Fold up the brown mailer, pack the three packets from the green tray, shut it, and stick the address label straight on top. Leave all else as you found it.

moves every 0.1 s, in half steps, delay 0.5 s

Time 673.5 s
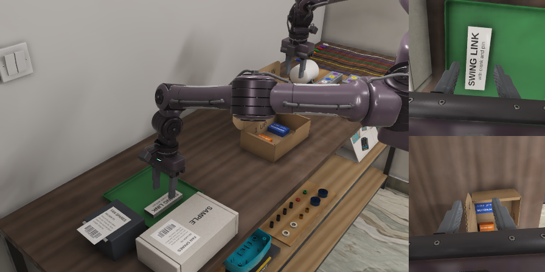C532 R580659603500600500573500432046e652572591 L466697478491599489425500566053e524599439

L504500499
L504498499500500500497
hold
hold
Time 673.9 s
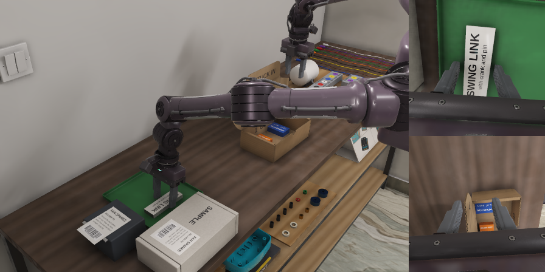C532 R580659603500600500573500432046e652572591 L466705478491599489425500566053e524604441

hold
L504498499500500500497
hold
L504498499500500500497
hold
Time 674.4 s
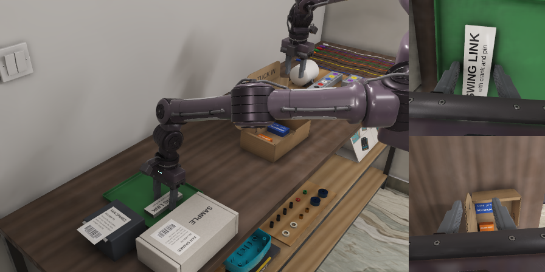C532 R580659603500600500573500432046e652572591 L466706478491599489425500566053e524604441

L504498499500500500497
hold
L504498499501500502497
hold
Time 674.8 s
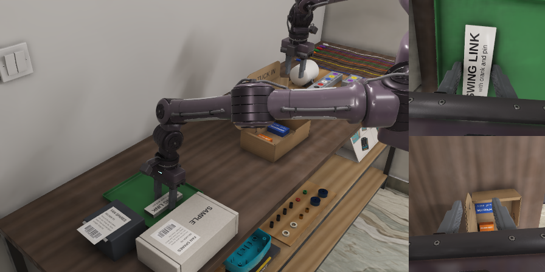C532 R580659603500600500573500432046e652572591 L466706478491599489425500566047e524604441

L503494497500500500497
L502478499
L502460499
L504442499
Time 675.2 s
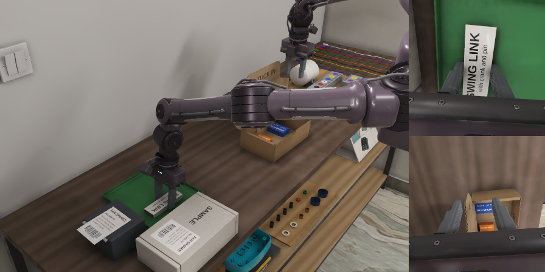C532 R580659603500600500573500432046e652572591 L466706478491599489425500566041e524604441

L504428499e501464497
L504420499e502456499
L504422499e503462501
L504452499e501484508
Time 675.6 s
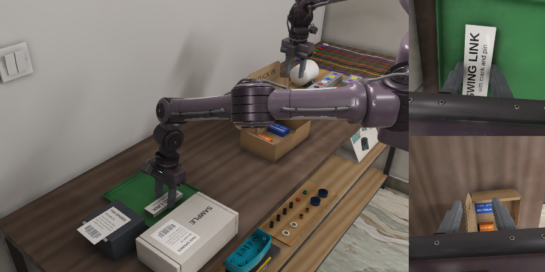C532 R580659603500600500573500432046e652572591 L466704478491599490425500566039e524603441

hold
hold
L502498499
L507496502500504500500
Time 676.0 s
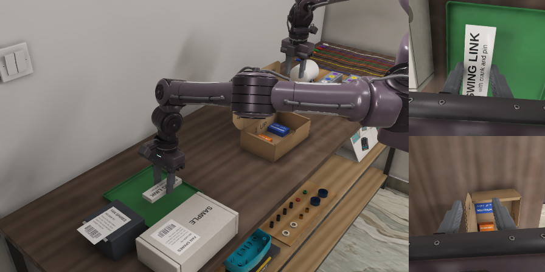C532 R580659603500600500573500432046e652572591 L466689478490599490425500566039e524595437

L531496514500530500500
L554498532501560497500
L565498540501572496500
L566498542501574496500
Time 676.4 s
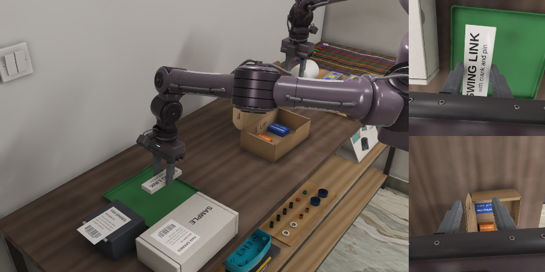C532 R580659604500600500573500432046e652572591 L466684478491599490425500566039e524592436

L565498540499576498500
L565498540501574497500e503484501
L568498541501574496500e502486510
L571498545501574496500e501490515
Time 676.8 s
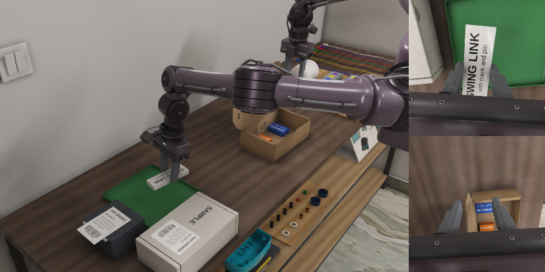C532 R580659603500600500573500432046e652572591 L472683482490599492442500582039e524591433

L576500547501574497500e501490521
L581500549501572497500e501490527
L588498556501572497500e502488535
L598498558501574497500
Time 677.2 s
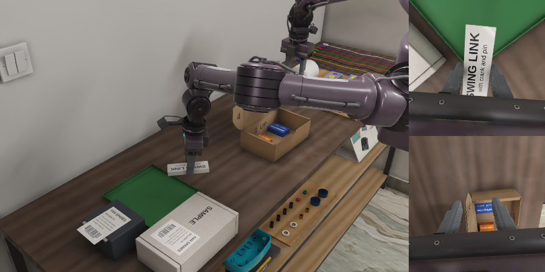C532 R580659604500600500573500432046e652572591 L487683491489599499497501600039e525587430

L606498564502574499500
L610498569504572499500
L608498576504572499500
L601498581502572499500e518492587
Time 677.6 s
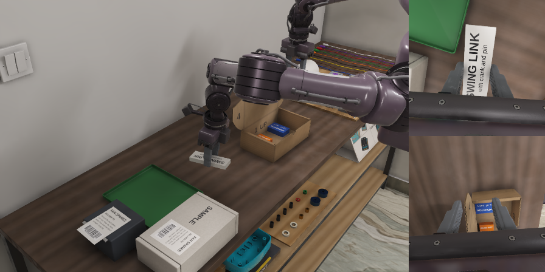C532 R580659603500600500573500432046e652572591 L503683502492600504552500586039e525585433

L595498587504574501500e528490594
L589500589504574501500e536490595
L583498589504574499500e543498597
L579498591504574499500
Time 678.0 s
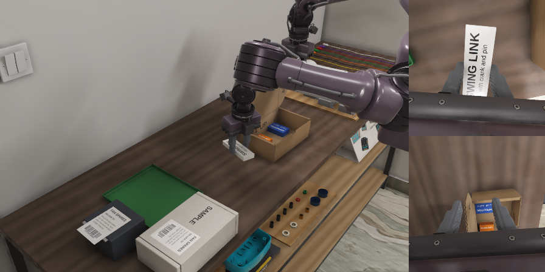C532 R580659604500600500573500432046e652572591 L526683517497600509590499544039e526582444

L580498592504572501500
L575498584504568501500
L545498550502542499500
L513498512
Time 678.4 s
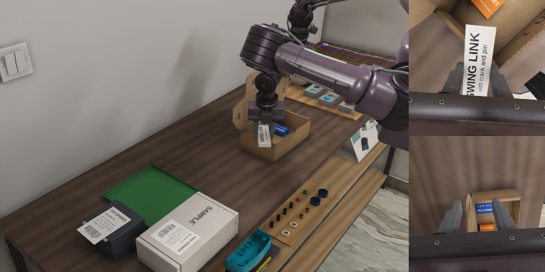C532 R580659604500600500573500432046e652572591 L547684537503599511599499488039e532580464

L497496497502500499500
hold
L499504496503500501500
L499532496503500501500
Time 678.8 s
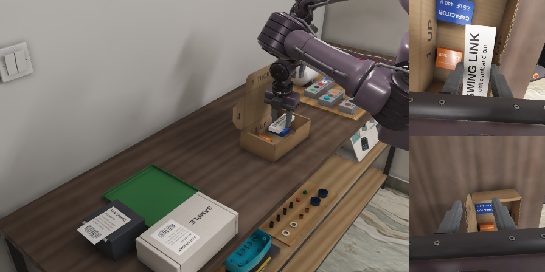C532 R580659604500600500573500432046e652572591 L564683558509599510577499437039e545580484

L494560496503500501500
L494574496
L499572496502500499500
L501550496
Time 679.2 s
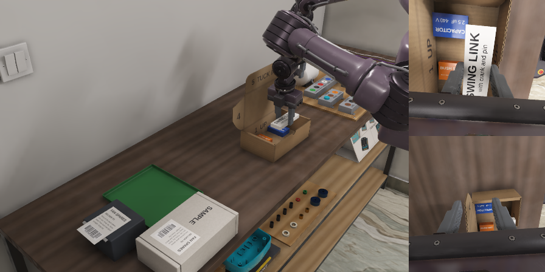C532 R580659603500600500573500432046e652572591 L566683559510599510574499432039e547580486

L501530497
L501522497
L501518497500500500509
L501510496
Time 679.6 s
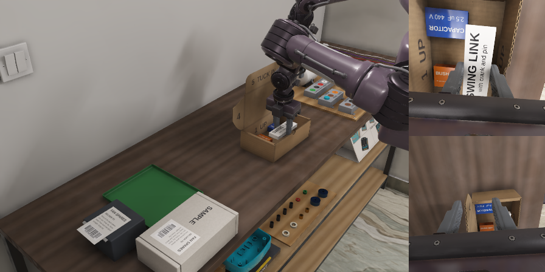C532 R580659604500600500573500432046e652572591 L565695559509599511573501432039e546587487

hold
L499498498
hold
hold
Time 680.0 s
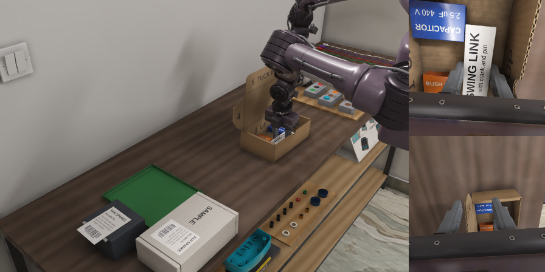C532 R580659604500600500573500432046e652572591 L565704559509599511573501432039e547593489

hold
hold
L499498496
L497498497
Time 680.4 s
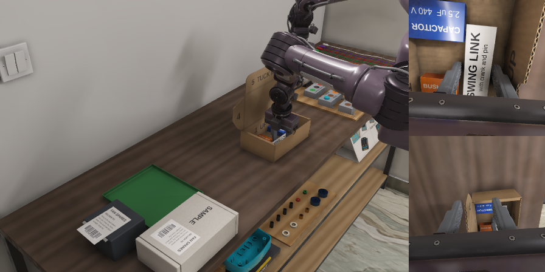C532 R580659604500600500573500432046e652572591 L565706559510599511573500432048e547594489

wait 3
R519482529 L503476497
R535468555 L508448497498500501500
R527476539 L506418498
R512490510 L499400492
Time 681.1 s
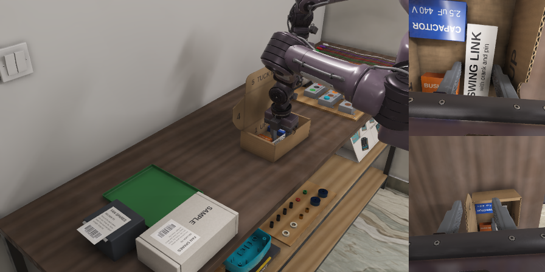C532 R580659604500600500573500432046e652572591 L564706559510599511573500432048e547594489

L477416455502500499500
R498498494 L457448416503500497500
L447470394504500494500e445466401
L442482387504500494500
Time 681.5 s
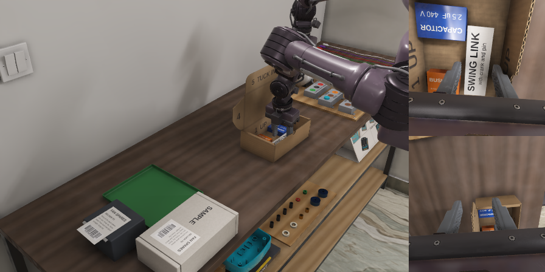C532 R584655612500600500573500432046e655571592 L565698559509599510573500432048e547591489

L444486384503500497500
L444484386503500497500
L441482389504500494500e470512368
L435478402505500492500e476536368
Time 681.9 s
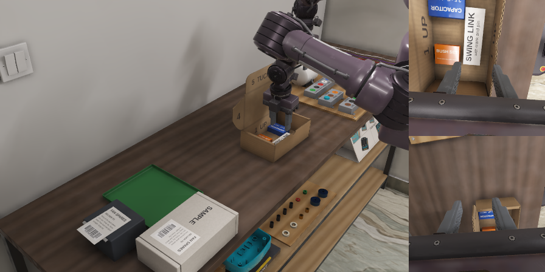C532 R585654612500600500573500432046e655570592 L559682548510599512573501432048e540578476

L423466458509500488500e489528417
L416452522514500486500
L425448574514500486500
L441450602514500486500
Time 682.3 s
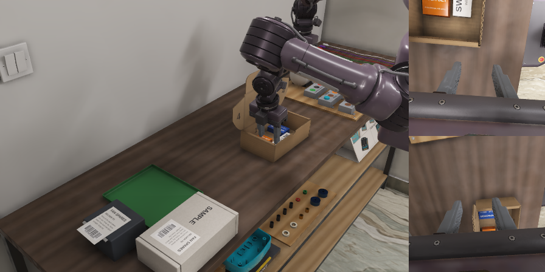C532 R585654612500600500573500432046e656571591 L546678523514598516573501432048e530573449

L448450610514500486500
L453452600513500489500
L472470559510500492500
L493490517
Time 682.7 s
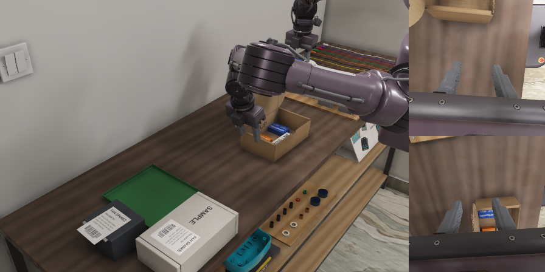C532 R585654611500600500573500432046e655571591 L529670518522594525574501432048e527578430

hold
L500498494501500502500
hold
L501500497 B499501500
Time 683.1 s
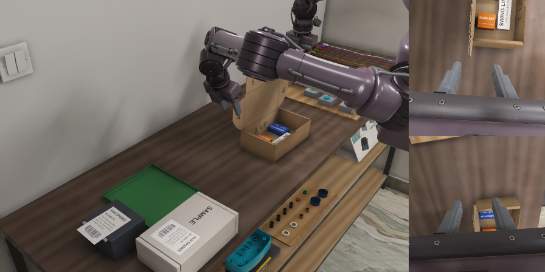C532 R585655612500600500573500432046e656571592 L517660541532589534573500432048e528579446

B492506500
B480515500
B470522500
L505492483 B469523500
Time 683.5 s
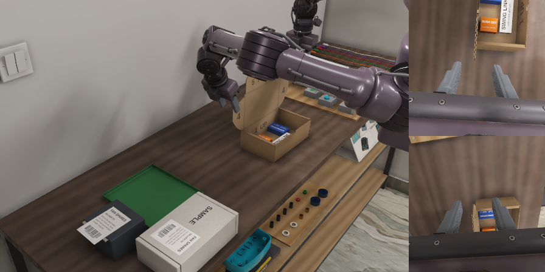C532 R585654612500600500573500432046e656571592 L517659541532588535573500432048e528579448

B475518501
B488509501
hold
hold
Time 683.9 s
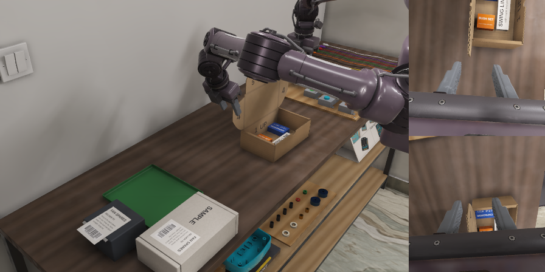C532 R586656607500600499573499432046e657571587 L519660536532588534573500432048e529579443

hold
hold
hold
hold
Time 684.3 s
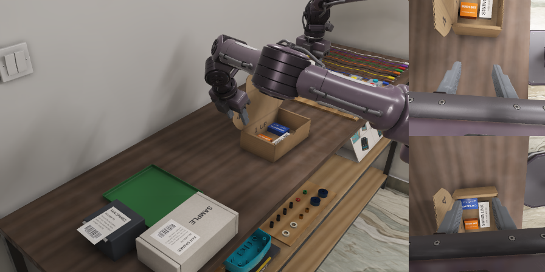C532 R590653592500600501573501432046e660571574 L522659521532588536574501432048e533579430

hold
hold
hold
R467502516 L496504536
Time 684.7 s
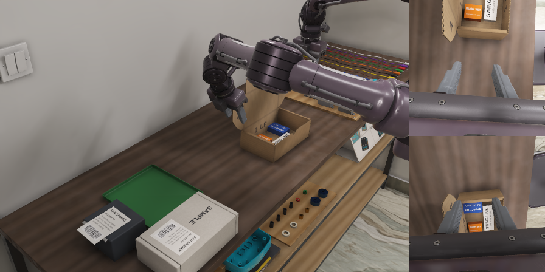C532 R589655596500600500573500432046e660571575 L521660525532588534573500432048e532579431

R439502526 L488506568
R454504519 L485512582
R479504507 L486516579
R474506511 L502520552
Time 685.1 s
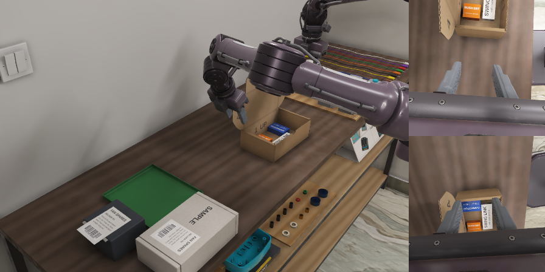C532 R589655595500600500573500432046e660571574 L521660524532588535573500432048e533579431

R456510520 L513524525
R464522513 L512528509
R485532499 L508530505
R501536497 L513530508500498500500
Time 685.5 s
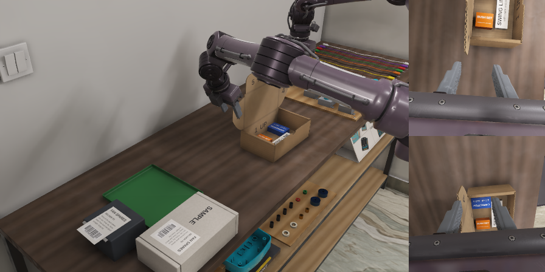C532 R579656599500600500573499432046e649572572 L518662539532588534573500432048e536582446

R506532500 L517528511
R506520498 L510516505
hold
hold
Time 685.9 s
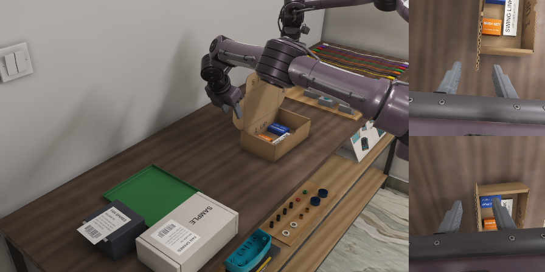C532 R572660603500600500573500432046e639575569 L519668546532588534573500432048e539587455

R501496496500498500460 L502498493500500500460
R501498496500498500460 L502498495500500500460
R503498497500500500460 L503498497500500500460
hold
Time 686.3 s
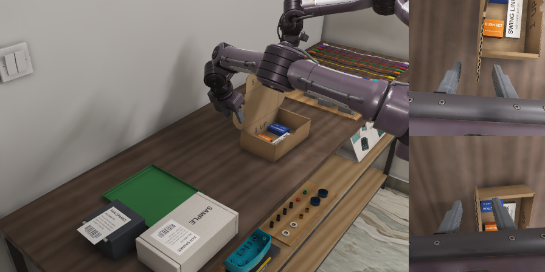C532 R573666603500600500573500432046e639579570 L521673548532588534574500432048e540590457

hold
R502498495502500499466 L501500497500500500464
hold
R501498497 L502498495
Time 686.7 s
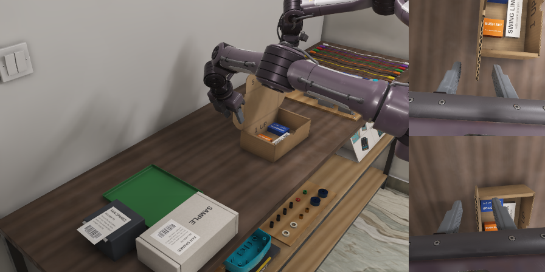C532 R572666603500600500574500433046e639579570 L521673547532588534574500433048e540590457

hold
hold
hold
hold
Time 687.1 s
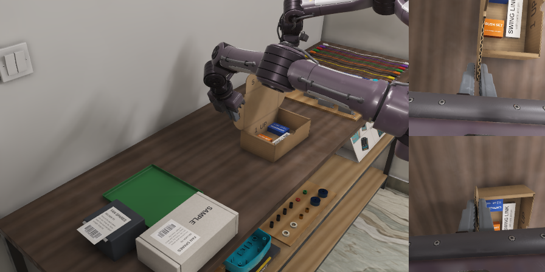C532 R572666603500600500574500432003e639579570 L521673548532589534574500432006e540590457

hold
hold
R504498494 L504498494
hold
L502498495
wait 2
R507498491500518500500 L509500490500482500500
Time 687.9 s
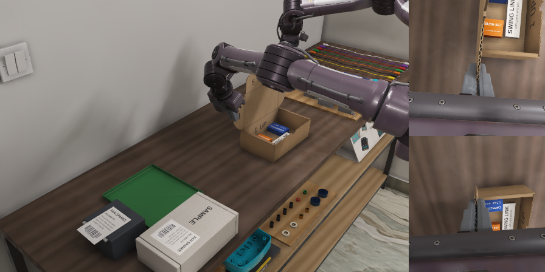C532 R572666603500600500574500432002e639579570 L521673548532589534574500432002e540590457

R512498485500538500500 L516500486500462500500
R514498480501552502500 L523500481502448499500
R513498476500562500500 L527500482502438499500
R510498475498568501500 L529498487501434497500
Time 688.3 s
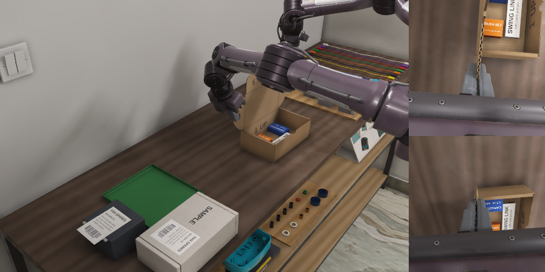C532 R572666603500600500574500432002e639578570 L522673547532589534574500432002e540590457

R509498473498570501500e503498501 L530498494501432497500
R505498473498568501500e502496499 L532498499502432499500
R503498473500568500500e497500499 L534498500502432499500
R500500470501570502500e495498498 L534500505502432499500
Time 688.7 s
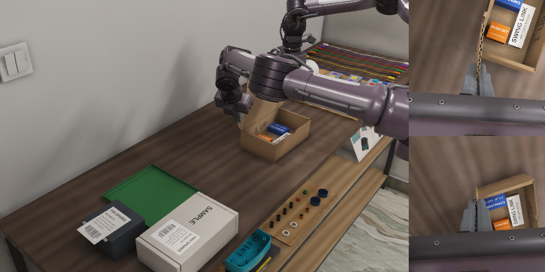C532 R575666600500600501549501413002e643579572 L525673545518589542591501459002e534590446

R498500471501570504500 L533500509503432501500
R495502470502568506500 L531502510506434504500
R497504469506564511500 L532506512511438507500
R502508470511554517500 L531508508517446511500
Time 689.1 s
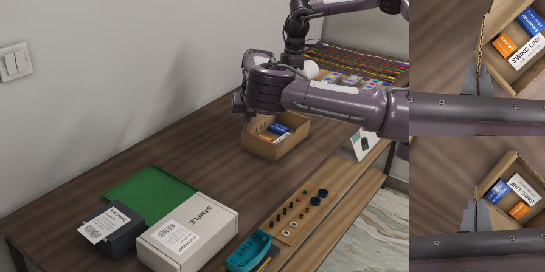C532 R576665595500600501499501400002e646579574 L532673544495588547599500511002e531593438

R506512470513544523500 L529514504522458515500
R513516472519528529500 L525518498527474522500e521518535
R518522472526512531500 L521524493531488527500
R518528474529504534500 L517528489533496533500
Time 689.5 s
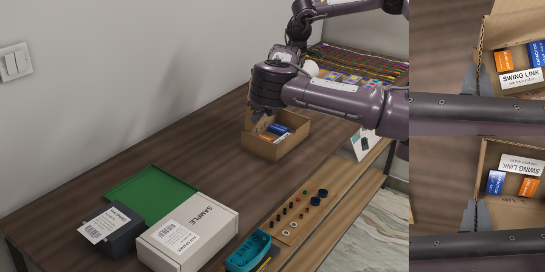C532 R575666589497600503448501415002e648580575 L538674546469586540580501560002e535595448

R517530477529500534500 L515530488531500533500
R515526482525500527500 L512526492527502527500
R510518486518500519516 L509520495520502520500
R503510490509498507500
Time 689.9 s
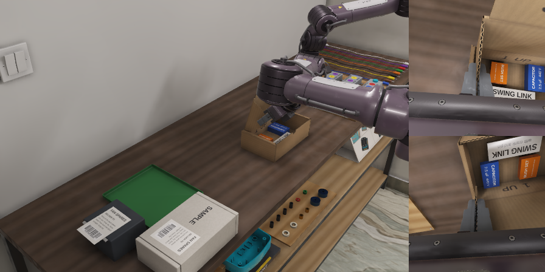C532 R577669583480596519426498433002e660583579 L543677546446572543561498580002e540599458

L506504498
R497500497499498498500 L504502499
L504502499500502500500
hold
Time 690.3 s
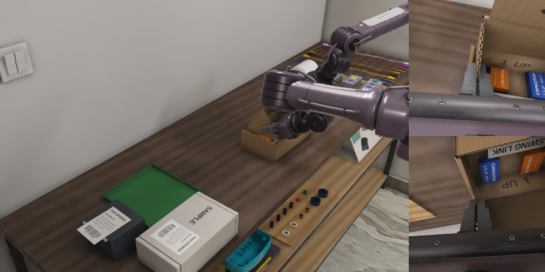C532 R581675579459583538426494433002e673590581 L545683544432548555560494579002e542606462

R501494497 L503502497500502500500
R512478492503496497500 L501502496497508503500
R525458487 L498502494493512505500
R541440509494512502500 L497502492495508504500
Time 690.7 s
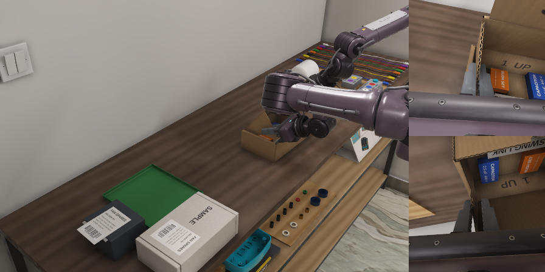C532 R581676579456581540426493433018e675591581 L546683544430544557561494579002e543608463

R547428536484532508500 L498502494
R514418546477546513500
R476412539471556513540e463458496
R448430508469562513540e425450497
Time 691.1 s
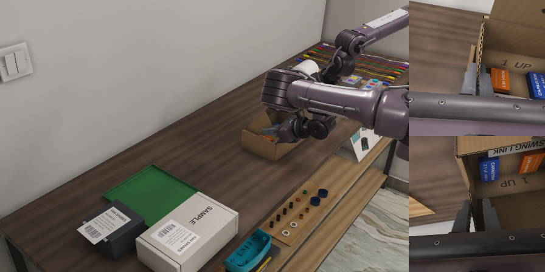C532 R583673578457581540428495431018e675591581 L546683544432544559564496577002e543606463

R435452479469562513540e409444490
R436470464471562513540e405438479
R438478457471562513540e411440470
R439484450469562515529e418452468
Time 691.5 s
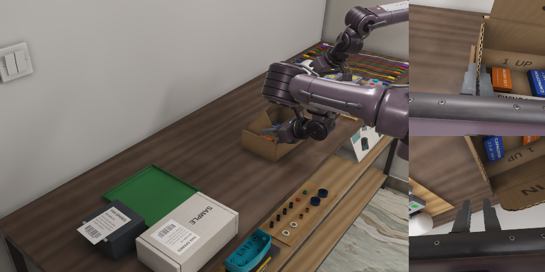C532 R588657586461583539413481454018e685588580 L546683544433543560565498576002e543603463

R441486447469562515500e425466468
R444496437469560515500e430474466
R453506430471556513500e439492473
R482514445482534509500e467506491
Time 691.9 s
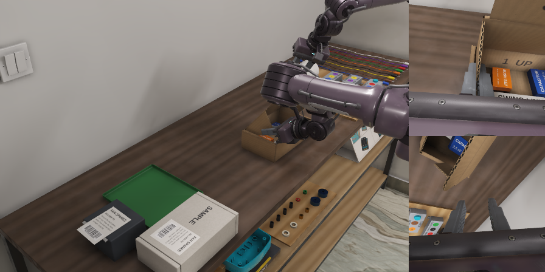C532 R574647581471589534406467505042e667575577 L545683544433543560566498575002e543603463

R513526466495512504500
R525534476501502504500
R525538480505500507500
R516546486510498509500
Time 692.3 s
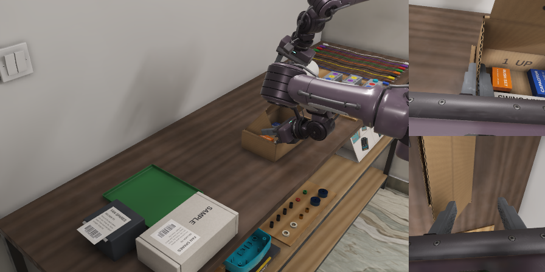C532 R562646569475593525424465554064e651566570 L545684544433543560566498575002e543603464

R507552495512498510500
R498548505512500510500e491532512
R489542510510500509492
R487536511
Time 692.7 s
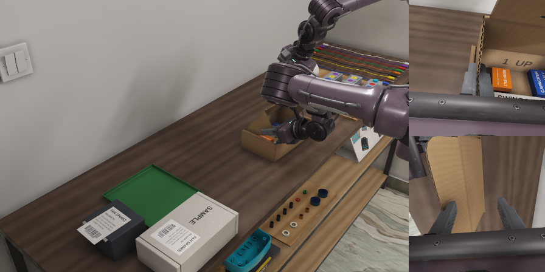C532 R563651561473593524432464564063e648567569 L545684544432542560566498575002e544603464

R489532510497500497470
R490530508488500485500
R493530505482500481500
R495516504487500488500
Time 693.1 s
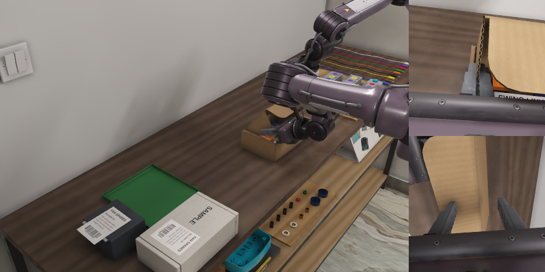C532 R564661560467589531435455560064e648572572 L545684544432543560565498576002e544603464

hold
R500504500
hold
R500502500
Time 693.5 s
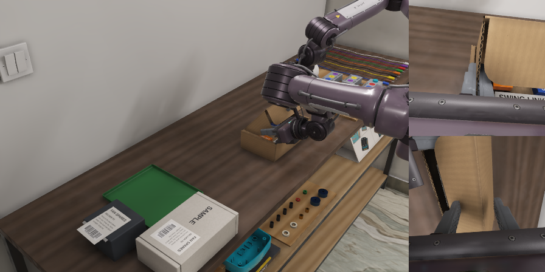C532 R562668562473593525432463563044e645576572 L545684544432543559565499576002e544604464

hold
hold
R500502500502500499494 L506500498501502496512
hold
hold
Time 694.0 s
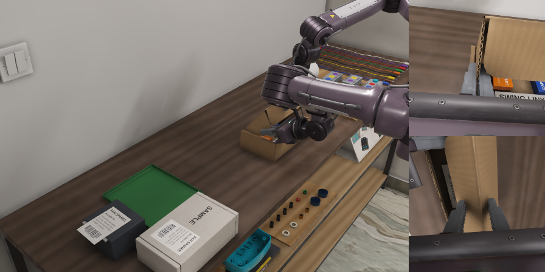C532 R562669563476595522431468564034e643578572 L545684544431543559565499576002e544604464

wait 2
L501496497
R499502503505498507500 L511492490500498500500
R497504510515494518500 L529486479500494500500
R500506511518494519500 L535482468e489572470
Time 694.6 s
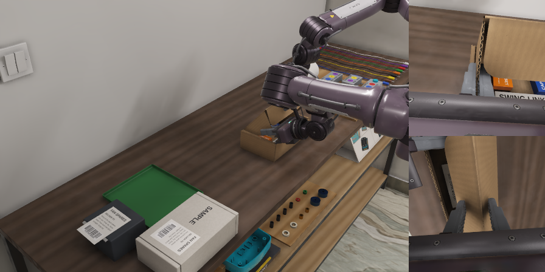C532 R562669562476595522430468564034e643578572 L545684544432543559565499576009e544604464

R500506506513496512500 L529480462500504500500e481544458
R503510501510498509500 L514486463501512502500e478472474
R505516496514500514500 L499494467501520502500e485386501
R509520495517500517500 L485498471500524500500e504338518
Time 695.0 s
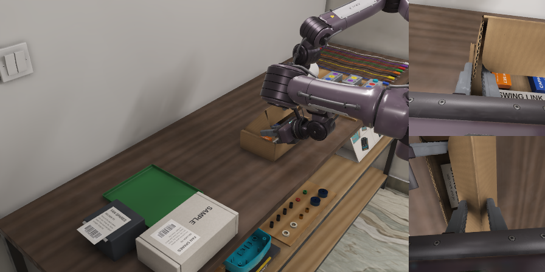C532 R561669563474594523431465563029e644578572 L546683543432544559565498576014e543605463

R511520494514500514500e496508499 L486498478499520498500
R509516495511500513500e494508500 L489498481499514498500
R508514497510500511500 L489506481497512499500e511442494
R509516495510500509500 L491506482497514499500e477480455
